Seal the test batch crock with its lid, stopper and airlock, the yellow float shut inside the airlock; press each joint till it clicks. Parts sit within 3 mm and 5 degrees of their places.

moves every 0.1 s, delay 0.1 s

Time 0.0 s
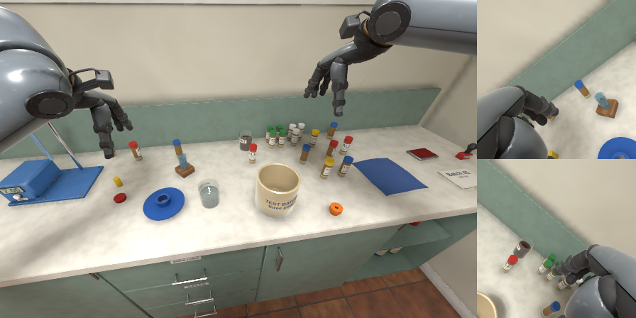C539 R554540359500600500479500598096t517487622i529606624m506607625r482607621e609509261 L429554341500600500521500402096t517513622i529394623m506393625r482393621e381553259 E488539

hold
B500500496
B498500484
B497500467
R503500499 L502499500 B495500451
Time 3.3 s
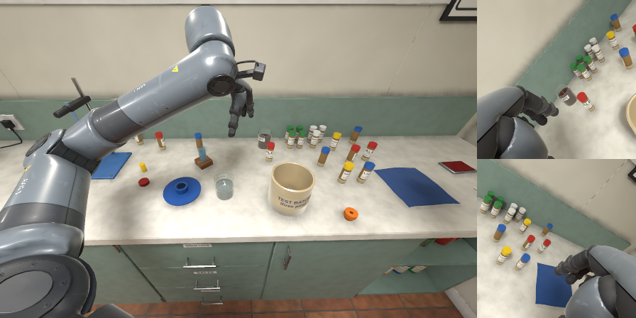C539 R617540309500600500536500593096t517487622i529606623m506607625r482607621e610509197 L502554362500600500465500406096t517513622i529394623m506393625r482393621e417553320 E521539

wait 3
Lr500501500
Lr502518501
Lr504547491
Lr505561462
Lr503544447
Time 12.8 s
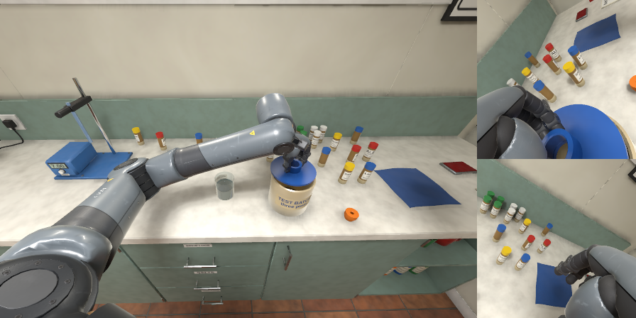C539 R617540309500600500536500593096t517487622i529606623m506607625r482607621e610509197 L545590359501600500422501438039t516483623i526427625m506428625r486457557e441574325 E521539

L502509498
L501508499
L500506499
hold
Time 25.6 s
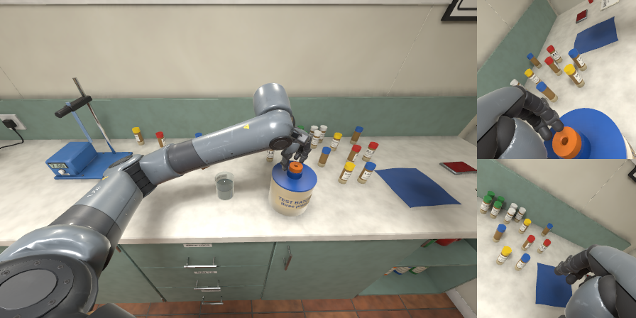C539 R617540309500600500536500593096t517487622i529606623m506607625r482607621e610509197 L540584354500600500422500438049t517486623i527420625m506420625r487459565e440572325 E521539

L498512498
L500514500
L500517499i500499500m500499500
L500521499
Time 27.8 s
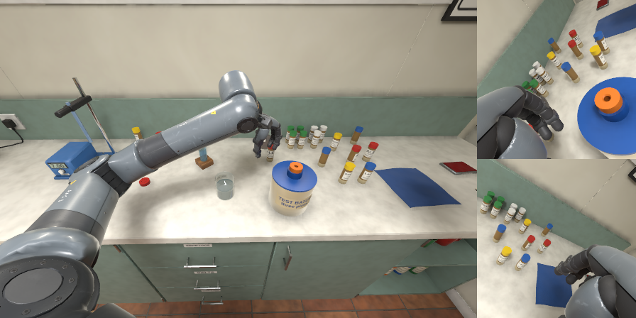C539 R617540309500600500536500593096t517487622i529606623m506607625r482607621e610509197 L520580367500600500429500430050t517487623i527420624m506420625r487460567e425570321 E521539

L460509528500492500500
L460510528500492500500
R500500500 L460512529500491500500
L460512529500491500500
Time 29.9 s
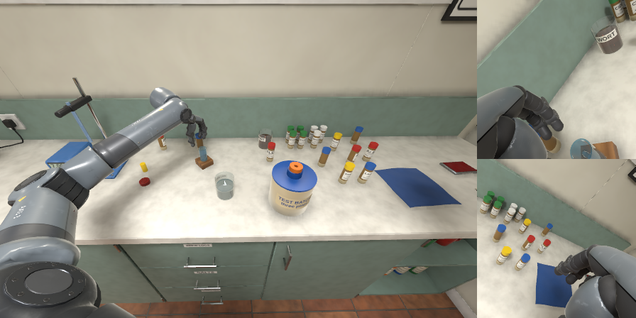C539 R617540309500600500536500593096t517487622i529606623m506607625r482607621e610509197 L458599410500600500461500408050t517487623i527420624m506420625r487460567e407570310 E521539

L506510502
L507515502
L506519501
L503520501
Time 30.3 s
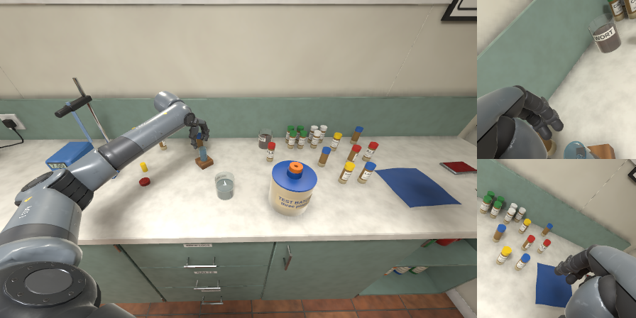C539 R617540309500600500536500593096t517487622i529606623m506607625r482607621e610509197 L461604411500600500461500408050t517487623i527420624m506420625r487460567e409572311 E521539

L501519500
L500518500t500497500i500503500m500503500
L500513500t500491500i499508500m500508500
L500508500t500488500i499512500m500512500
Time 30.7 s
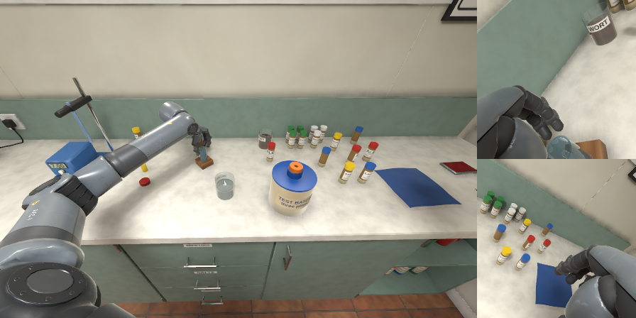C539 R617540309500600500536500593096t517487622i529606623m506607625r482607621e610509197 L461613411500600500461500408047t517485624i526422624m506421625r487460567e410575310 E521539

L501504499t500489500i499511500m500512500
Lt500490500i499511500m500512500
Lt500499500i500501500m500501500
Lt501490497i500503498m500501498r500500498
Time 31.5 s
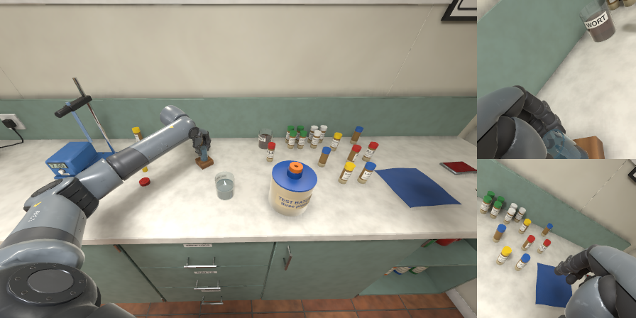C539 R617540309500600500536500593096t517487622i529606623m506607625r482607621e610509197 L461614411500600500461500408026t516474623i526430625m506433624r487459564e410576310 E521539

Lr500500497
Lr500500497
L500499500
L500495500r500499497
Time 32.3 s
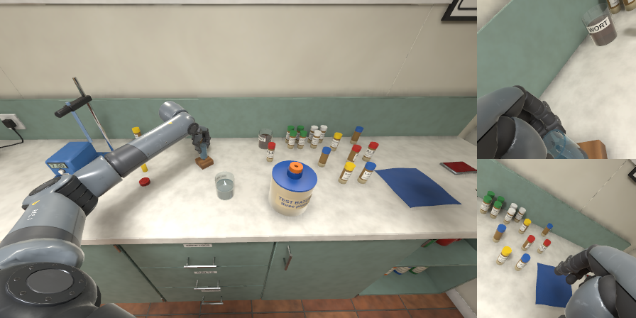C539 R617540309500600500536500593096t517487622i529606623m506607625r482607621e610509197 L462607411500600500461500408026t517475623i526431625m506434624r487458557e409572311 E521539

L515454491500504500500
L523456485500505500500
L529460481500506500500
L534466478500506500500
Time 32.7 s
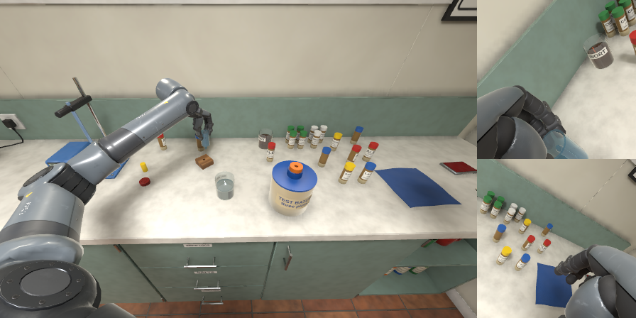C539 R617540309500600500536500593096t517487622i529606623m506607625r482607621e610509197 L468590407500600500456500410026t517475623i526431625m506434624r486458557e410568313 E521539

L538470476500507500500t501486496
L540474475499507500500e510490509
L541477474499507500500t502483496i499511498m500507498e512493509
L541479473500508500500t502481495i499512497m500508497e515496510
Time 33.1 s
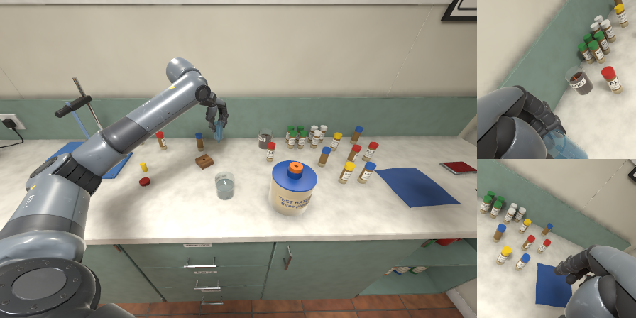C539 R617540309500600500536500593096t517487622i529606623m506607625r482607621e610509197 L486575396500600500446500416026t516475623i526431625m506434624r486458557e415564317 E521539

L542482473500509500500t502483496i499511497m500507498e518497511
L543484473500508499500t502486496i499510497m500505498e519496511
L544486472500508499500t502487497i499509498
L544488472499508500500
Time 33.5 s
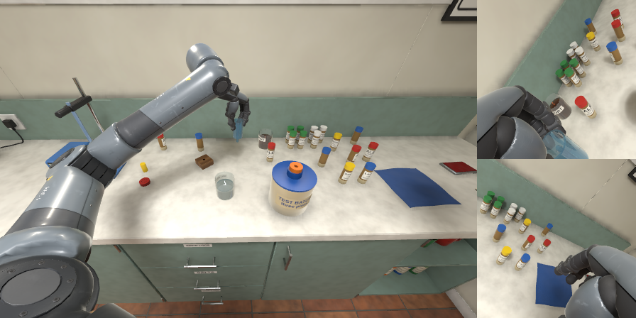C539 R617540309500600500536500593096t517487622i529606623m506607625r482607621e610509197 L505568384500600500436500423026t516475623i525431625m506434624r486458557e423562322 E521539

L544489472499508500500t502486497
L544491471500507500500
L544494471500507500500
L544497472500506499500
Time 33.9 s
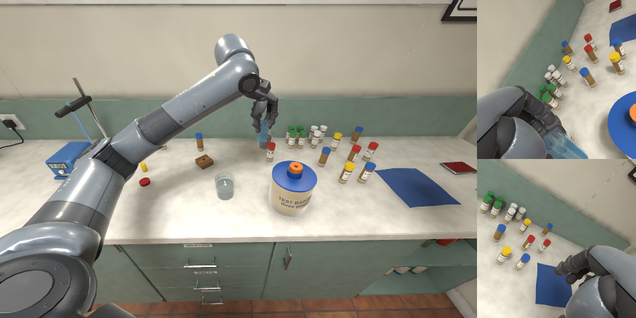C539 R617540309500600500536500593096t517487622i529606623m506607625r482607621e610509197 L522564373499600500429500430026t517475623i525431625m506434624r486458557e432561326 E521539

L543500473500505499500
L537505476500504500500
L529510481500503500500
L518512489500502499500
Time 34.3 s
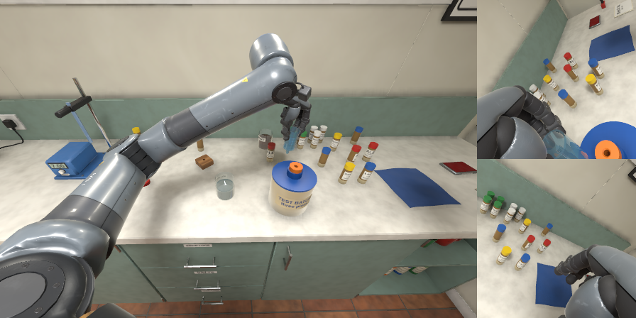C539 R617540309500600500536500593096t517487622i529606623m506607625r482607621e610509197 L542565360499600500423499436026t517475623i525431625m506434624r486458557e446561329 E521539

L508510495500502499500
L501506498
hold
hold
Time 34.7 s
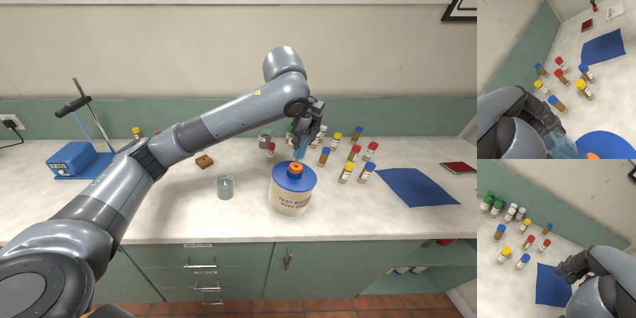C539 R617540309500600500536500593096t517487622i529606623m506607625r482607621e610509197 L545568358500600500422500438026t517475623i525431625m506434624r486458557e447563328 E521539

hold
L500501500499500499500
L500503501
L499505502498500497500
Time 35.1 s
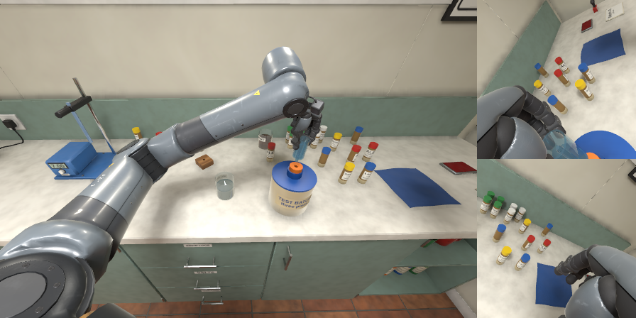C539 R617540309500600500536500593096t517487622i529606623m506607625r482607621e610509197 L545569358501600499422500438026t517475623i525431625m506434624r486458557e447564328 E521539

L499507501497500496500
L499509500
L500511500
L500513500
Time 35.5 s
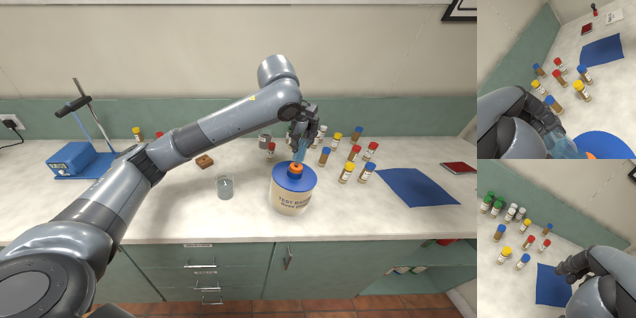C539 R617540309500600500536500593096t517487622i529606623m506607625r482607621e610509197 L545572358504600496422501438026t517475623i525431625m506434624r486458557e445567327 E521539

L500513500
L500510500m500504499
L500506500
L500503500
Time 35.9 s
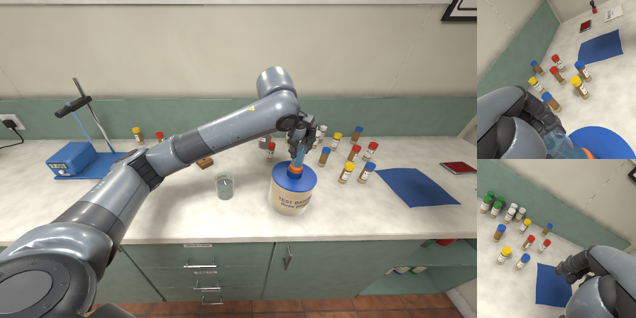C539 R617540309500600500536500593096t517487622i529606623m506607625r482607621e610509197 L545577358504600497422501438026t517475623i525431625m506434624r486458557e444569327 E521539

hold
hold
L500501500t501493499i500505499m500502500
Lt500501500i500501500m500501500
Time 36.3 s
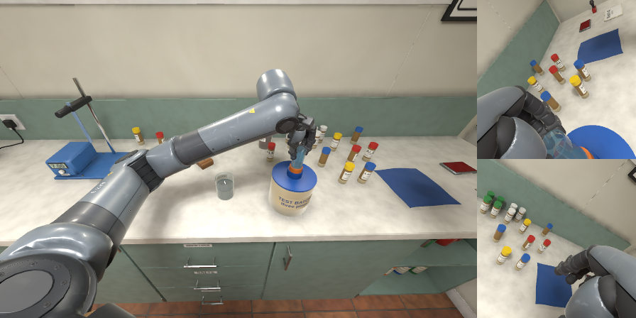C539 R617540309500600500536500593096t517487622i529606623m506607625r482607621e610509197 L545578358504600497422501438026t517475623i526431625m506434624r486458557e444569327 E521539

Li500499500m500499500
Lt500501500i500498500m500498500
Lt500501500i500497500m500497500
L499500500t500502500i500497500m500497500
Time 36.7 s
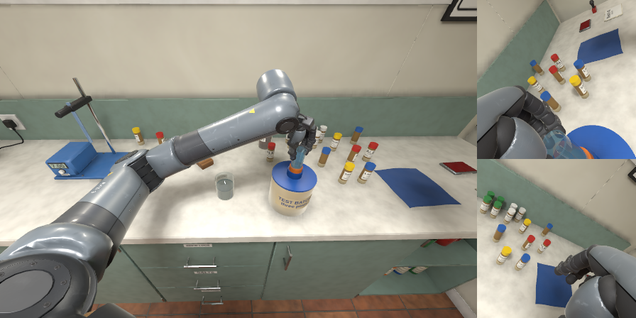C539 R617540309500600500536500593096t517487622i529606623m506607625r482607621e610509197 L545578358504600496422501438030t517477624i526429625m506432625r486458557e444569327 E521539

L500496500t500507500i501494500m500492500r500501504
L500490500501500501500t500505500r500501505
L500481499i500497500r500501505
L499476498501500502500r500501505
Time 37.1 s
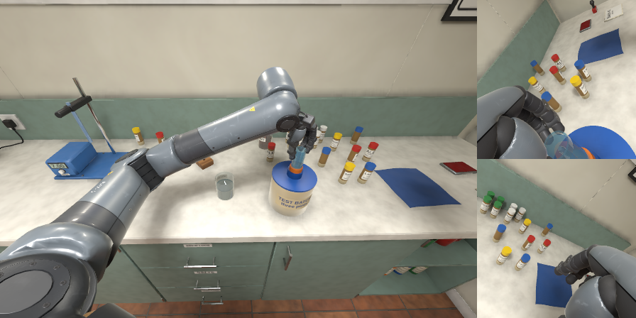C539 R617540309500600500536500593096t517487622i529606623m506607625r482607621e610509197 L545576358504600497422501438041t517482624i526424625m506425625r487459560e445568327 E521539

L493480493502500502500r500501505e498485503
L487489488502500502500
L487499489501500502500
L490506493
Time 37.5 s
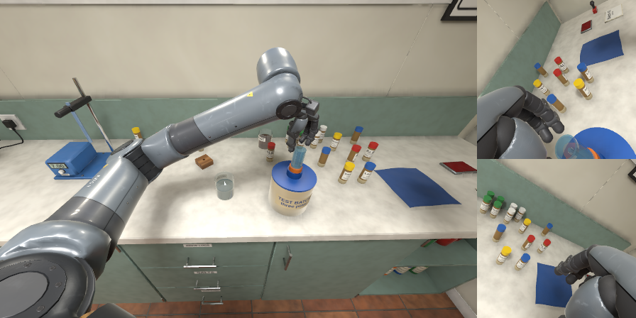C539 R617540309500600500536500593096t517487622i529606623m506607625r482607621e610509197 L542568355501600500422500438043t516483623i526423625m506424625r487460566e442563328 E521539

L496511497
L500512499
L500512500
L500516499m500498501
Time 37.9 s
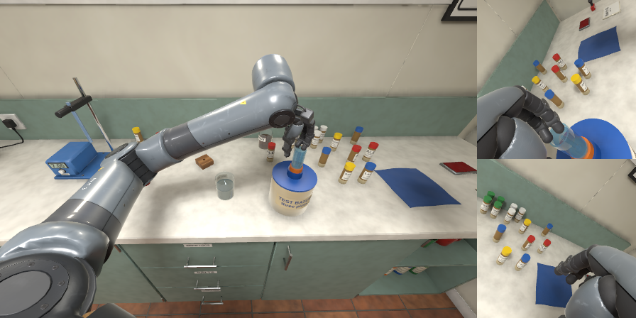C539 R617540309500600500536500593096t517487622i529606623m506607625r482607621e610509197 L540571354501600501422501438042t516483623i526423625m506426623r487460566e440566327 E521539

L500518499499500501500m500496502
L500520500
L500520500m500497504
Lm500496505
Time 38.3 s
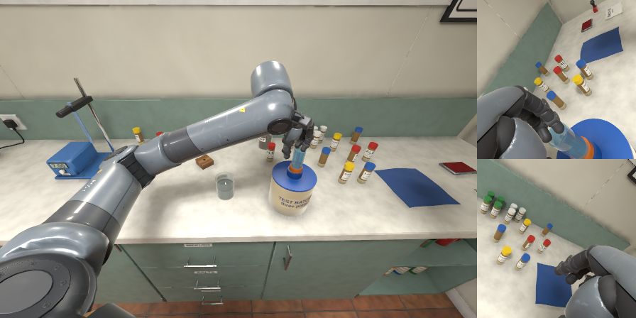C539 R617540309500600500536500593096t517487622i529606623m506607625r482607621e610509198 L540572354502600503422504438042t516483623i526424625m506425621r487460566e440567327 E521539

Lm500495506
hold
L500518501i500500499m500494507
L500514501m500494507
L500509501m500493507
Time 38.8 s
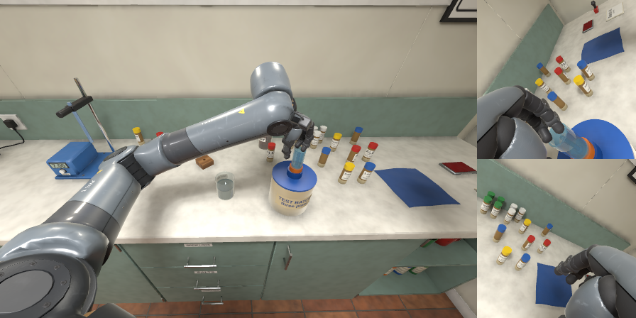C539 R617540309500600500536500593096t517487622i529606623m506607625r482607621e610509198 L540572355503600504422505438042t516483623i526424625m506425622r487460566e440567327 E521539

L500499501
L498489502m500492504
L491484505497499501500i500500501
L480483506499498501500t500497500i500502501m500505498
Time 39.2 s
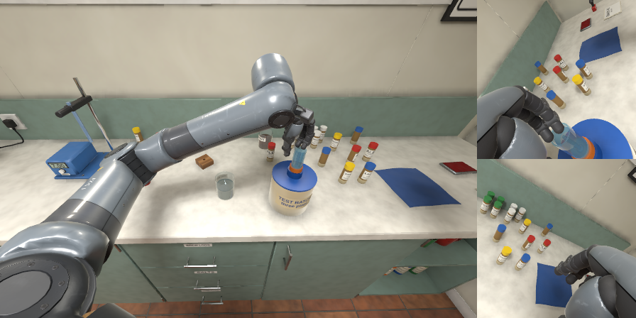C539 R617540309500600500536500593096t517487622i529606623m506607625r482607621e610509197 L539568354500600501422501438045t516483623i526424624m506419629r487460566e440563327 E521539

L466488508500497500500i500501500m500510496
L456493512500495500500t501491499i500504499m500512495r500500499
L451498515499494500500t500499500i500502500m500504498r500500501
L450501516499494500500t501492499i500505500m500504499r500500499
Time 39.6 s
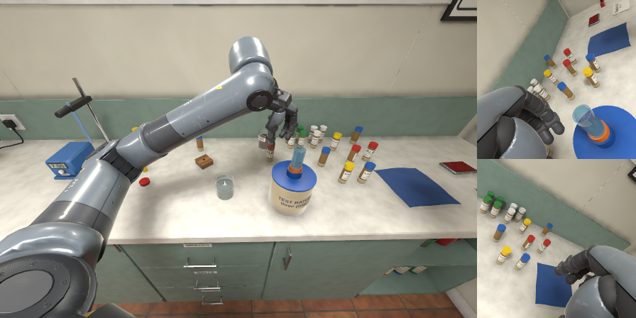C539 R617540309500600500536500593096t517487622i529606623m506607625r482607621e610509197 L526564358500600501425501434036t517479623i526426624m506428625r487460566e432563325 E521539

L450503516500493501500t500502500i500500501m500497500r500500501
L450505515500493501500i500499500
L450506514500492500500
L450507515500492500500
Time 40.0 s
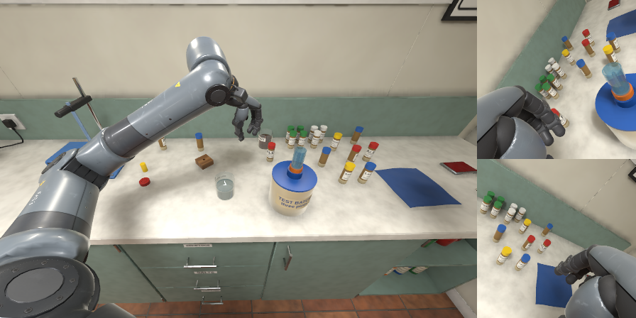C539 R617540309500600500536500593096t517487622i529606623m506607625r482607621e610509197 L501565365500600500433500426034t517478623i526427625m506427624r487460567e411564315 E521539

L450507516500492501500
L450509515499491501500
L451510515500491500500
L450510515500491500500
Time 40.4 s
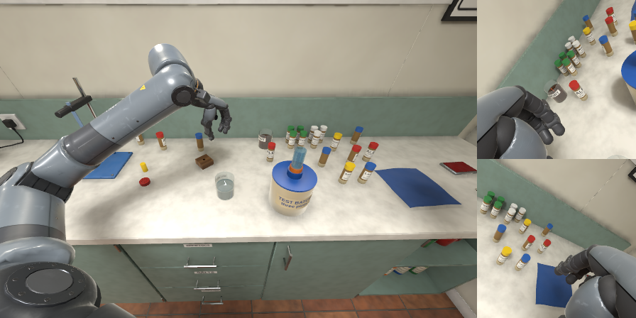C539 R617540309500600500536500593096t517487622i529606623m506607625r482607621e610509197 L479569372501600500443500418036t517479623i526427625m506427624r487460567e399564304 E521539

L450511514500490501500
L451512514500490501500
L452513515500491501500
L452513515500491501500
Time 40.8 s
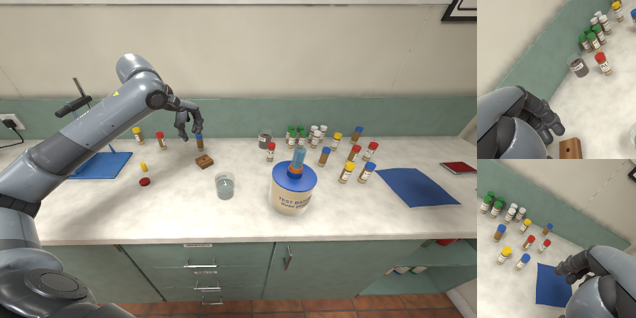C539 R617540309500600500536500593096t517487622i529606623m506607625r482607621e610509197 L457574378501600500456500410036t517479623i526427625m506427624r487460567e392566295 E521539

L452514515500491500500
L452516515500491500500
L452517514500491501500
L452518514500491501500
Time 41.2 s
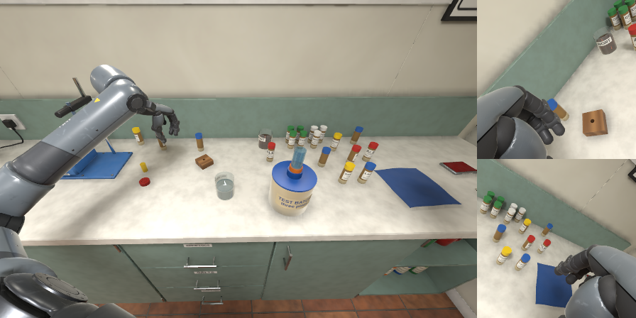C539 R617540309500600500536500593096t517487622i529606623m506607625r482607621e610509197 L436580385501600500468500405036t517479623i526427625m506427624r487460567e390570288 E521539

L453520514500491501500e496504491
L454522513500492501500e497504492
L455523513500493500500e499505495
L457526513500493500500e500505497
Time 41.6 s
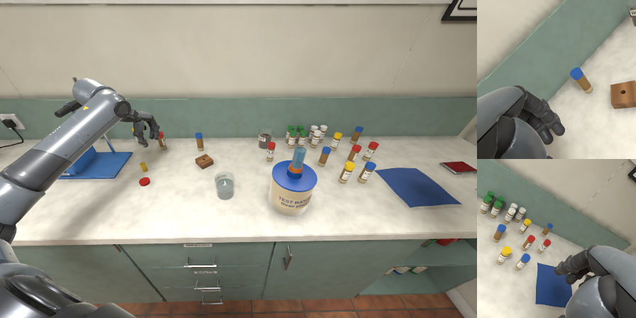C539 R617540309500600500536500593096t517487622i529606623m506607625r482607621e610509197 L418588390500600500479500402036t517479623i526427625m506427624r487460567e388571286 E521539

L460530512500494501500
L464533511501494501500
L473533508501495500500
L483531505500497500500
